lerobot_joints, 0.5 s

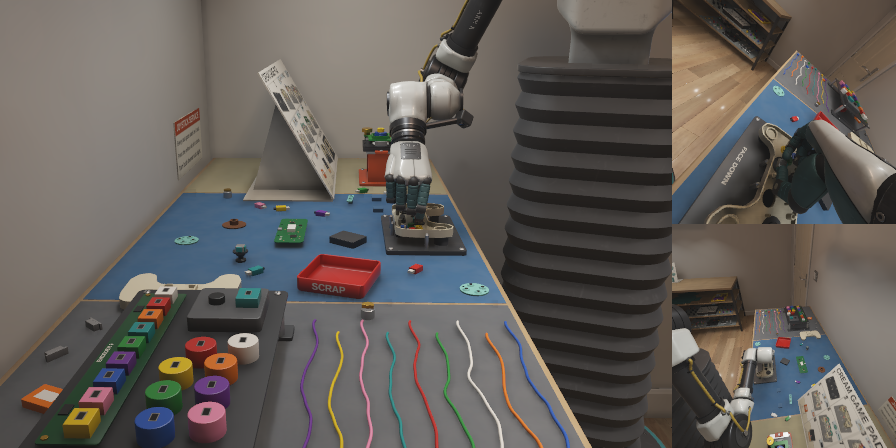R joints -25 28 123 28 -54 -5, 327 -282 33, 5 2 -100, 94 32 5, 3, tips 17 33 107, 18 57 108, 7 44 70, -10 40 62, -21 40 56. Torso joints 438. Base. Camera 1354 -30 372, -89 -35 -31, -36 93 0
{"j1.pos": -25.5, "j2.pos": 27.9, "j3.pos": 122.8, "j4.pos": 28.3, "j5.pos": -54.1, "j6.pos": -5.2, "grip.pos": 3, "thumb_x.pos": 17.2, "thumb_y.pos": 33.0, "thumb_z.pos": 107.0, "index_x.pos": 18.4, "index_y.pos": 57.4, "index_z.pos": 107.7, "middle_x.pos": 6.6, "middle_y.pos": 43.6, "middle_z.pos": 70.3, "ring_x.pos": -9.7, "ring_y.pos": 40.4, "ring_z.pos": 62.4, "little_x.pos": -21.2, "little_y.pos": 40.1, "little_z.pos": 56.0, "t1.pos": 437.6, "forward.pos": 0.0, "left.pos": 0.0, "turn_left.pos": 0.0}

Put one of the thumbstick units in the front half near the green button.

{"j1.pos": -25.4, "j2.pos": 27.7, "j3.pos": 122.6, "j4.pos": 28.3, "j5.pos": -54.2, "j6.pos": -5.4, "grip.pos": 9, "thumb_x.pos": 17.0, "thumb_y.pos": 29.6, "thumb_z.pos": 106.1, "index_x.pos": 17.2, "index_y.pos": 63.8, "index_z.pos": 108.0, "middle_x.pos": 6.5, "middle_y.pos": 43.5, "middle_z.pos": 70.6, "ring_x.pos": -9.7, "ring_y.pos": 40.5, "ring_z.pos": 62.7, "little_x.pos": -20.7, "little_y.pos": 39.6, "little_z.pos": 56.3, "t1.pos": 437.6, "forward.pos": 0.0, "left.pos": 0.0, "turn_left.pos": 0.0}
